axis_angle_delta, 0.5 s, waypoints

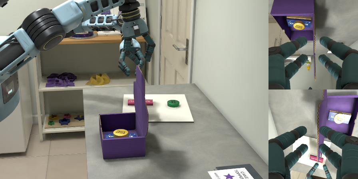R 570 -24 336, 24 2 -97, -97 -10 -24, 20, tips 19 -18 131, 19 18 131, -19 18 131, -19 -18 131. L 544 184 226, 9 -64 -76, 99 10 3, 20, tips 19 18 131, 19 -18 131, -19 -18 131, -19 18 131. Base. Camera 507 -1280 679, 3 94 -34, 100 -3 0

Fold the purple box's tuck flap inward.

right position: 0.1 0.1 -6.2; rotation: 0.66 0.00 0.75 0.6; gripper: 0.9; thumb: 0.0 0.5 0.0; index: 0.0 -0.5 0.0; middle: 0.0 -0.5 0.0; ring: 0.0 0.5 0.0
left position: 0.0 0.0 0.0; rotation: -0.91 0.42 0.06 0.1; gripper: 2.0; thumb: 0.0 0.0 0.0; index: 0.0 0.0 0.1; middle: 0.0 0.0 0.0; ring: 0.0 0.0 0.0
base: 0.0 0.0 0.0
